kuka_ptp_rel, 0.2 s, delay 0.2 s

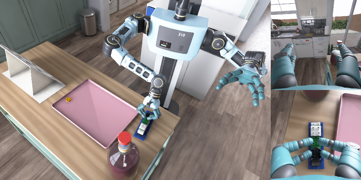R joints 89 17 -105 97 -124 76 5, 525 -14 856, 49 -6 -87, -11 -99 0, 9, tips 19 -13 107, 19 12 107, -19 18 109, -19 -18 109. L joints 12 63 18 132 -121 49 -71, 528 293 1214, 95 -30 -7, -31 -95 -6, 112, tips 19 66 131, 19 -66 131, -19 -66 131, -19 66 131. Torso joints 653. Base. Camera 1054 50 1660, -65 -17 -74, -32 94 6

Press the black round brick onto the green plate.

R: PTP_REL {A1 -0.51, A2 -0.36, A3 -0.29, A4 -0.64, A5 -0.41, A6 -0.40, A7 0.07}
R: GRIP(9.3)
L: PTP_REL {A1 0.06, A2 0.04, A3 -0.13, A4 -0.13, A5 0.02, A6 -0.08, A7 -0.04}
